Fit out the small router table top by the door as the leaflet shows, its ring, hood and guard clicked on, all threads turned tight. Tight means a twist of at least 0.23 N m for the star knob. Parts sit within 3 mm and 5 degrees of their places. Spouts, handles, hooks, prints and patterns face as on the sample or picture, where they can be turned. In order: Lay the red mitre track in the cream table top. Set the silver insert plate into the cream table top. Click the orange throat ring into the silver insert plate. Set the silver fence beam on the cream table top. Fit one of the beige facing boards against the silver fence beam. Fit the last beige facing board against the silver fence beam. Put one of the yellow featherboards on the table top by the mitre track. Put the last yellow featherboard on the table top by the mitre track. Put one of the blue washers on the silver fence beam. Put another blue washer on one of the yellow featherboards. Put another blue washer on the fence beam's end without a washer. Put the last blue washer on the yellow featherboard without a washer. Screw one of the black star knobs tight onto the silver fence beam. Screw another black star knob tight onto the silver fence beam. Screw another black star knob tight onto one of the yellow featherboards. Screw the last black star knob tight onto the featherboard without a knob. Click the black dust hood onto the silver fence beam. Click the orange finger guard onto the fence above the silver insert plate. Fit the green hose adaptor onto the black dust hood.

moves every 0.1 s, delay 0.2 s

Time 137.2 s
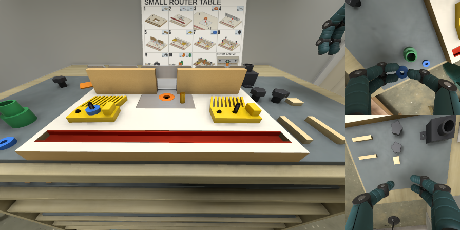C539 R589513323500600500507500600034t500474645i512525646m488525647e630456261 L412524295500600499585500447015t500517629i512485631m488485631e364451241 E500538

L561489519500492500500e534521558
L562492519499491499500e540519556
L562491520500491499500
L561494518500492500500
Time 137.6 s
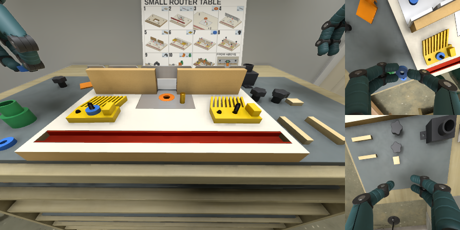C537 R591511321500600499509501600034t500474645i512525646m488525647e630453257 L438516304499600499589500454015t500517629i512485631m488485631e374459267 E500538

L561494519501492500500
L562495519500492499500
L562496519500492499500
L561497519501491500500
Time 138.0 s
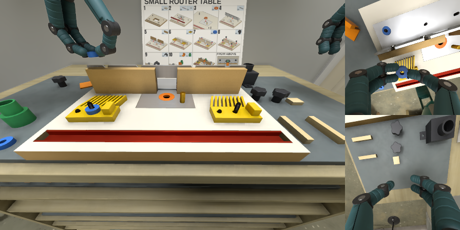C537 R591510321500600500509500600034t500474645i512525646m488525647e630452257 L465512313500600499594500466015t500517629i512485631m488485631e396463288 E500538

L561498519501491500500
L561500519501492499500
L562502519500492499500
L561505519500492500500
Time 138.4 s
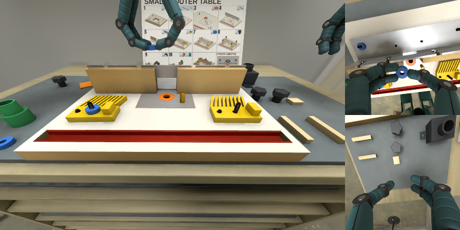C537 R591510321500600500509500600034t500474645i512525646m488525647e630452257 L492511322500600499598500479015t500517629i512485631m488485631e422463299 E500538

L560507519501492500500
L555512517501493499500
L547517515501494499500
L531524511501496499500
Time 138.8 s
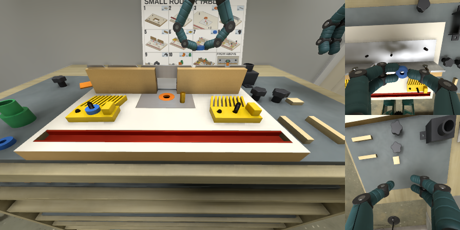C537 R591510321500600500509500600034t500474645i512525646m488525647e630452257 L518513330499600498600500491015t500517629i512485631m488485631e451461301 E500538

L516528506501498499500
L505524504501499499500t500497500i500504497m500504498
L501516502
L500509500
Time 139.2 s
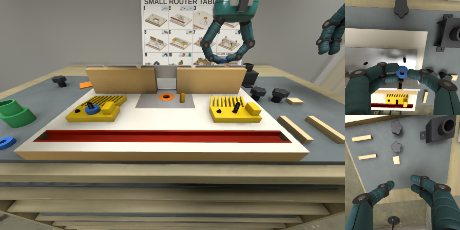C537 R591510321500600500509500600034t500474645i512525646m488525647e630453257 L533522334500600498600500498015t500517629i512485631m488485631e469464296 E500538

hold
L500501500
hold
hold
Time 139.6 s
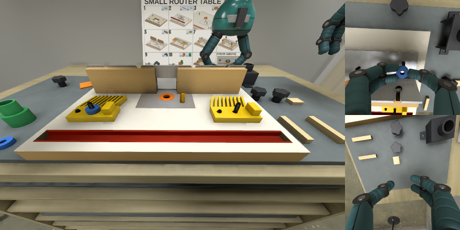C537 R591510321500600500509500600034t500474645i512525646m488525647e630452257 L533527334500600499600500498015t500518630i512486630m488485631e470467295 E500538

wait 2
L501501502501500501500
L502503502501499502500
L502505501
L501506501
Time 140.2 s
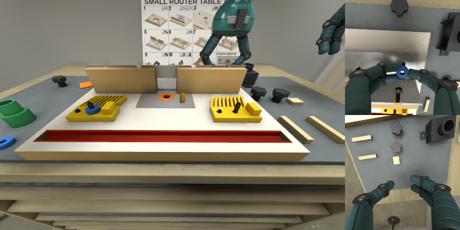C537 R591510321500600500509500600034t500474645i512525646m488525647e630452257 L534527335500600500600500498015t500518630i512486630m488485631e470467295 E500538

L500506500
L500507500
L500508500i500503499
L500509500
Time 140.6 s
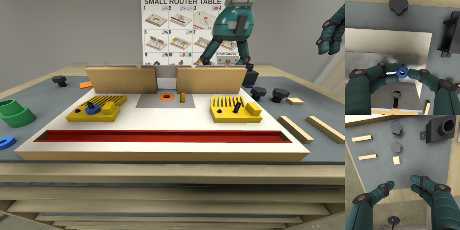C537 R591510321500600500509500600034t500474645i512525646m488525647e630452257 L534530335499600500600501499015t500518630i512486630m488485631e472468294 E500538

L500509500
L500508500t500497499i500502499m500503499
Lt500499500i500501500m500501500
L500501500t500501500i500499500m500499500
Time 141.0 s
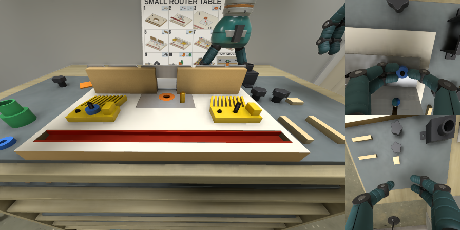C537 R591510321500600500509500600034t500474645i512525646m488525647e630452257 L534534335499600500600501499015t500518630i512486630m488485631e473470294 E500538

Lt500502500i500498500m500498500
Lt500504500i500496500m500496500
Lt500505500i500495500m500495500
Lt500505500i500493500m500493500
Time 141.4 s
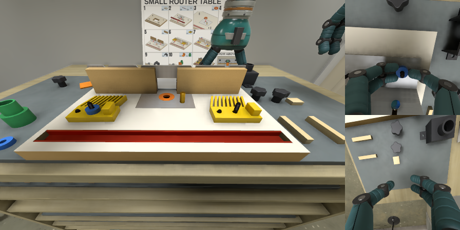C537 R591510321500600500509500600034t500474645i512525646m488525647e630452257 L534534335499600500600501499018t500519630i512485631m488484631e473470294 E500538

Li500494500
hold
hold
hold
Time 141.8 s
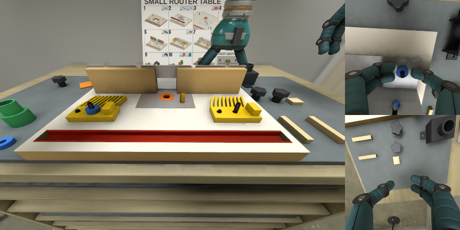C537 R591510321500600500509500600034t500474645i512525646m488525647e630452257 L534534335499600500600501499029t500524630i512478631m488478631e473470294 E500538

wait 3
L500495500
L500487500
L500475500
L499467499
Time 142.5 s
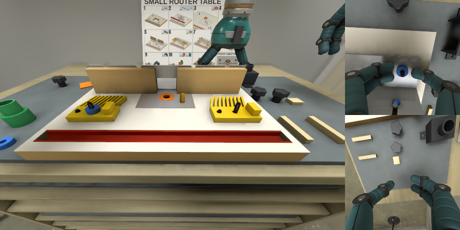C537 R591510321500600500509500600034t500474645i512525646m488525647e630452257 L534533335499600500600501499031t500525630i512477631m488477631e473470294 E500538

L494465498500501500500
L485468495500502500500
L470473490499503500500
L457479486499504500500
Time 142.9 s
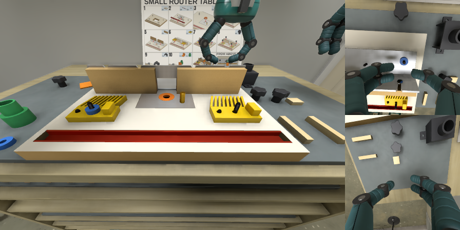C537 R591510321500600500509500600034t500474645i512525646m488525647e630452257 L532519335499600500600501498031t500525630i512477631m488477631e470463296 E500538

L448485482499505500500
L444488479499505500500
L443493478499505500500
L444496477499505500500
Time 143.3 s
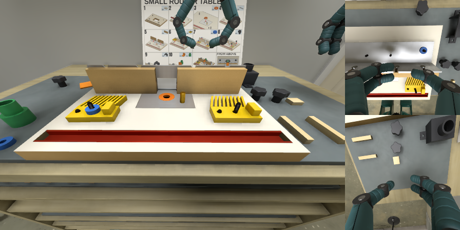C537 R591510321500600500509500600034t500474645i512525646m488525647e630452257 L513510328499600500600501492031t500525630i512477631m488477631e448460301 E500538

L444499475499505500500
L444500474499505500500
L444502474499505500500
L445504473499505500500
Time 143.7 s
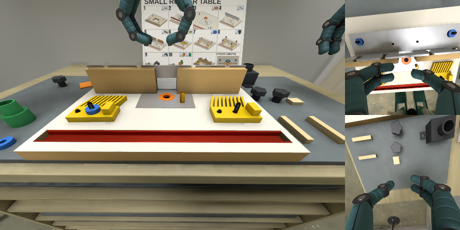C537 R591510321500600500509500600034t500474645i512525646m488525647e630452257 L489508317500600501599500484031t500525630i512477631m488477631e421460299 E500538

L446507472499505500500
L447508472499505500500
L447510471499505501500
L448512470499505501500
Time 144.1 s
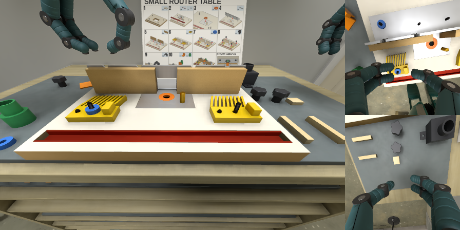C537 R591510321500600500509500600034t500474645i512525646m488525647e630452257 L465510305501600500597500477031t500525630i512477631m488477631e396461288 E500538

L449515470499505500500
L451519470499505500500
L454524472499504500500
L459529474499504500500
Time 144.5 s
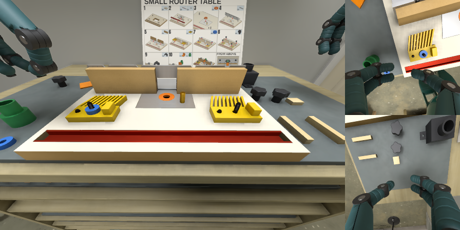C537 R591510321500600500509500600034t500474645i512525646m488525647e630452257 L442516292500600500595499469031t500525630i512477631m488477631e375459268 E500538

L470533481
L482533489500502500500
L492525495
L498515499
